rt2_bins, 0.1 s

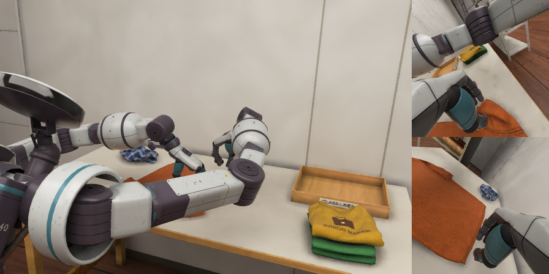R 967 -221 883, 11 -2 -99, 19 98 0, 22, tips 22 38 152, 30 79 154, 6 82 154. L 623 -215 892, 0 0 -100, -21 98 1, 34, tips 22 -30 153, 30 -85 155, 6 -85 154. Base. Camera -501 -771 1487, 87 38 -30, 41 -91 3

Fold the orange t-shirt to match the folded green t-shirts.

0 128 125 125 128 128 128 192 128 128 128 128 128 128 128 128 128 132 122 125 129 128 130 181 128 128 128 128 128 128 128 128 128 128 128 128
